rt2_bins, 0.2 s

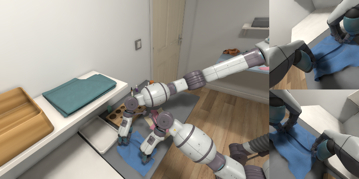R 867 164 19, 0 1 -100, 28 96 1, 0, tips 22 54 150, 32 68 153, 5 66 152. L 714 230 20, 0 0 -100, -51 -86 0, 0, tips 20 -50 151, 26 -70 154, 7 -70 153. Base. Camera 624 604 755, 27 -78 -57, -96 -27 -9

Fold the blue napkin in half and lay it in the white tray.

0 128 128 129 128 128 128 255 128 129 128 128 127 128 128 128 128 128 128 128 128 128 128 255 128 128 128 128 128 128 128 128 128 128 128 128
